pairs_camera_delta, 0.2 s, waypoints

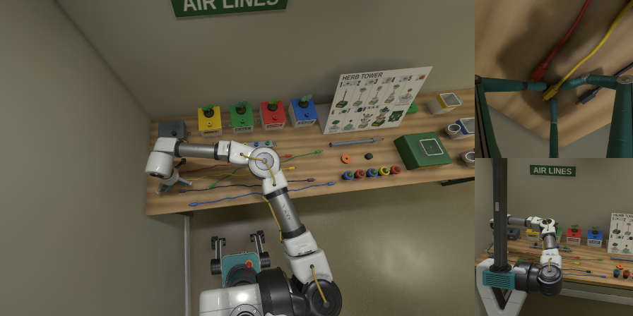R -303 125 880, -12 34 93, 29 91 -29, 32, tips 0 -22 167, 19 11 166, -20 11 167. Base. Camera 847, 0 -36 -93

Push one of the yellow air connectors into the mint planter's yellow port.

position x=+0 y=+0 z=+2 rotation rx=-0.1 ry=-0.3 rz=+0.9 grip=+1 thumb thumb_x=+0 thumb_y=+0 thumb_z=+0 index index_x=+0 index_y=+0 index_z=+1 middle middle_x=+0 middle_y=+0 middle_z=+0 | base forward=+0 left=+1 turn_left=+0.0
